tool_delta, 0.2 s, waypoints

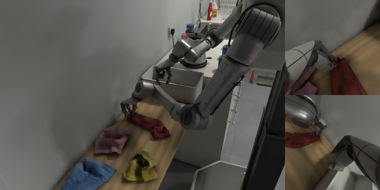R 84 655 1150, 0 100 0, -100 0 4, 17, tips 15 28 134, 16 75 136, 7 47 80, -11 44 71. L -118 785 1028, 0 100 1, 90 0 -43, 0, tips 17 -42 134, 26 -55 136, 5 -54 135, -11 -52 132. Camera 818, -3 54 84, 100 6 0

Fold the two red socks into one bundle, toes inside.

R500500500500500500501t500500500i500500500m500500499r500500500 L500503489500499500500t504467483i493520490m501508495r500500500
